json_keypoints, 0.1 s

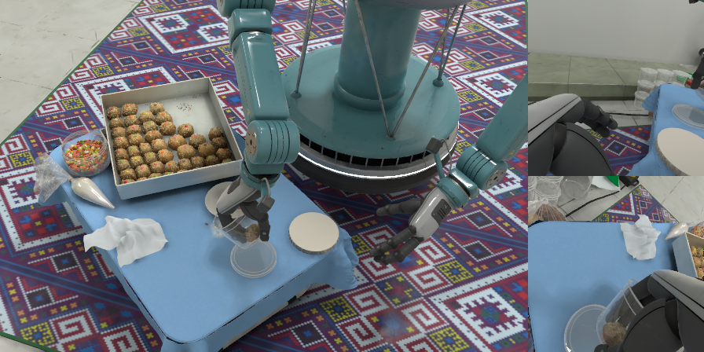R 527 -135 77, 3 37 -93, -5 -93 -37, 28, tips 15 25 124, 21 67 125, 4 70 125. L 420 88 38, 4 -76 -65, -100 -4 -1, 92, tips 15 7 124, 21 -100 125, 4 -100 125. Camera 1102 39 851, -67 -18 -72, -28 96 2
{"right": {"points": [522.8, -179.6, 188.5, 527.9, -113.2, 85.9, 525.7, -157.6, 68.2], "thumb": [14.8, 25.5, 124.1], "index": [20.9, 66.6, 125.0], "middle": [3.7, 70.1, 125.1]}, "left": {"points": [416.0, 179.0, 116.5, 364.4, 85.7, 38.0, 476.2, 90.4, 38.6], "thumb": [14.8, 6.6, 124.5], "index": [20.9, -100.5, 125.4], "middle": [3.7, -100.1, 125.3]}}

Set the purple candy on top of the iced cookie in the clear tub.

{"right": {"points": [518.7, -163.4, 188.5, 514.7, -109.8, 79.9, 517.9, -140.9, 69.5], "thumb": [13.8, 29.4, 124.0], "index": [20.9, 66.4, 124.1], "middle": [4.7, 66.1, 124.1]}, "left": {"points": [416.0, 178.8, 116.6, 364.5, 85.5, 38.1, 476.2, 90.2, 38.8], "thumb": [14.8, 6.5, 124.5], "index": [20.8, -100.4, 125.4], "middle": [3.8, -100.3, 125.3]}}
